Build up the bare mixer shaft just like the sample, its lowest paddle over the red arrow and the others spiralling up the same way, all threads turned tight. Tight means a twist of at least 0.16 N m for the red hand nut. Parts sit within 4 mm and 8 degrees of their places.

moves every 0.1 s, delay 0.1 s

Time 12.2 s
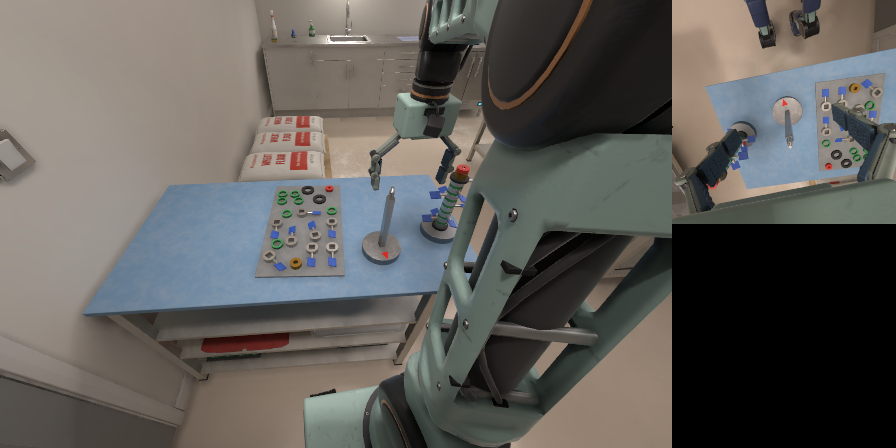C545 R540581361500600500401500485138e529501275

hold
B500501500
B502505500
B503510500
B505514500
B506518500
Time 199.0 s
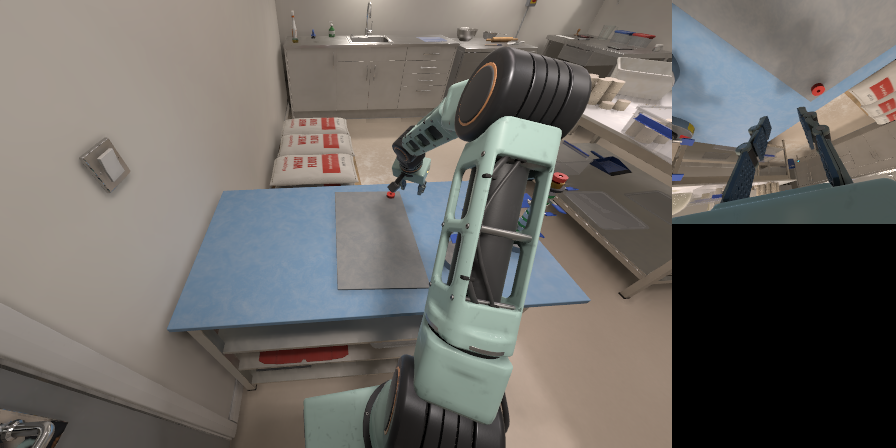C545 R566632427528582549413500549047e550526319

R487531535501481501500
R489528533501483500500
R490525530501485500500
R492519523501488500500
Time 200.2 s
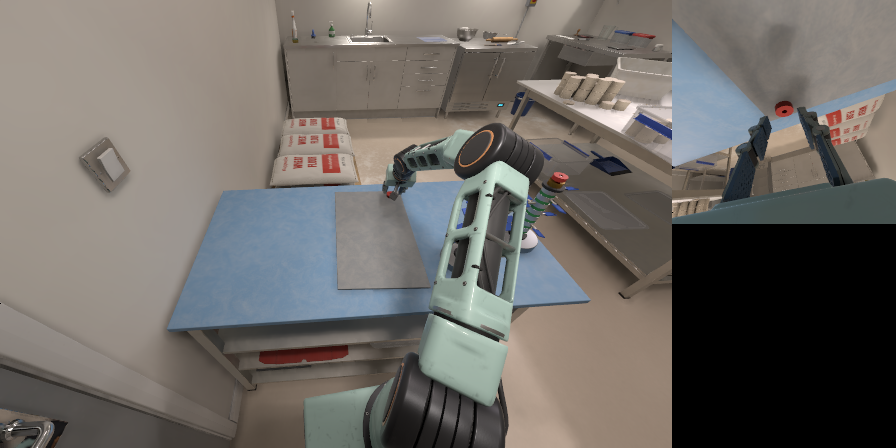C545 R558651450506582557401500511047e563551334

R501515513
R501515512501500500500
R501512509
R501508506
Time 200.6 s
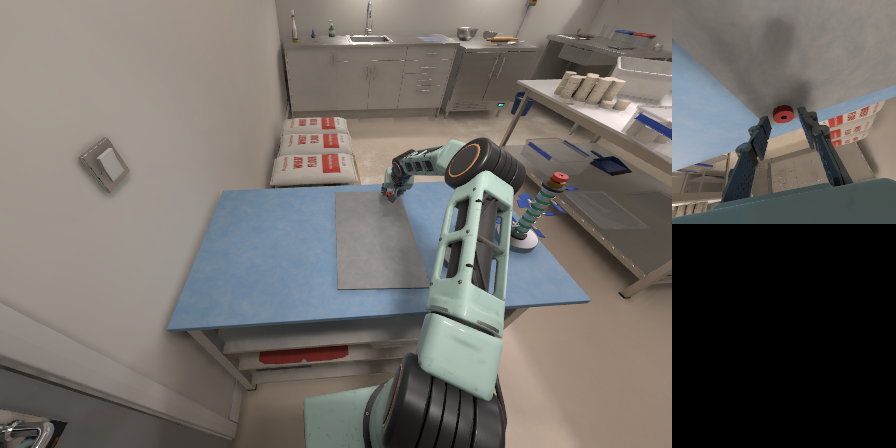C545 R558658455506582557401500511047e563559338

R500506504
R500503503
hold
hold
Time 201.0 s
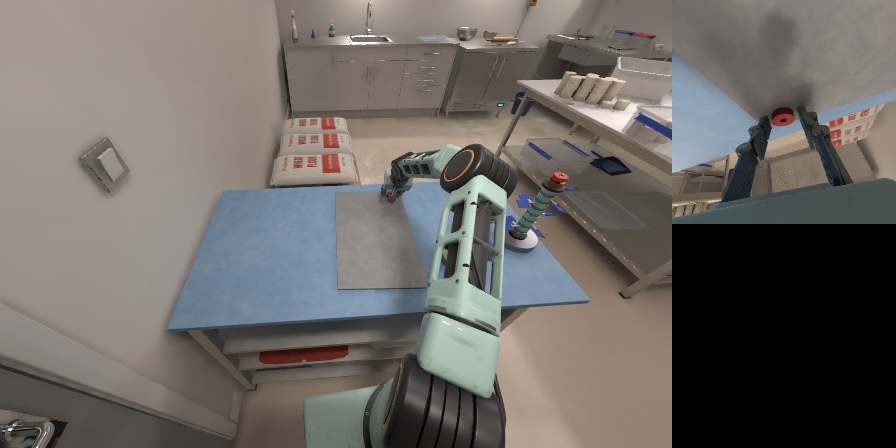C545 R559660457506582557401500511047e562562339

R501500499500500500481
hold
hold
hold
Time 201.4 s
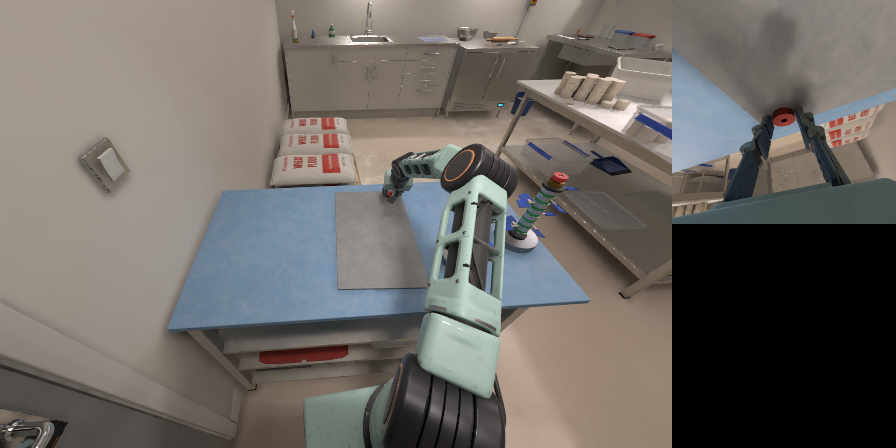C545 R559660456506582557401500511038e563562339

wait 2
R500499500
R500493500500500500490
R500484500
R502470496500499500500e509483489
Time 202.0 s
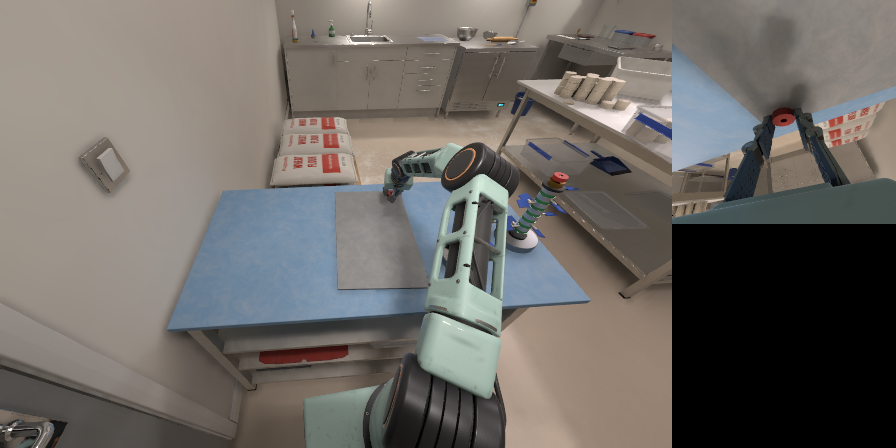C545 R559658456506582557401500511035e563561339

R506460490
R512457481500497500500
R515459473499496500500
R517462469499495501500
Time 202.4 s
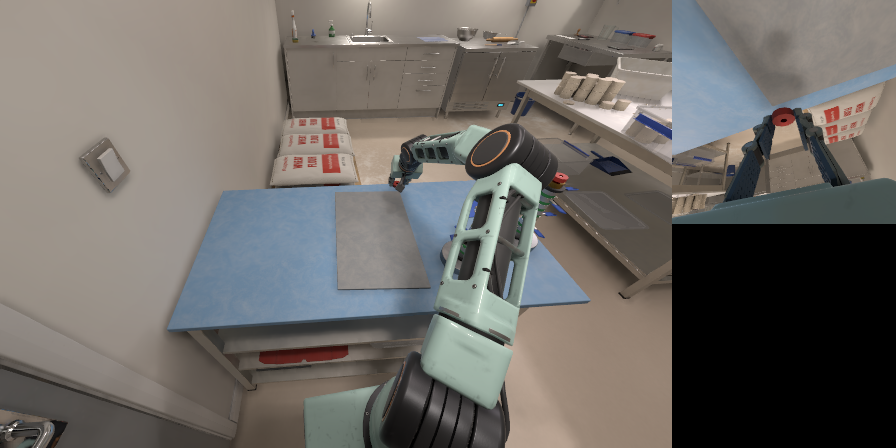C545 R563642450505582558400500508035e567551332

R519462467500495501500
R519464466500495501500
R520466465499495500500e524479460
R521468463499495500500
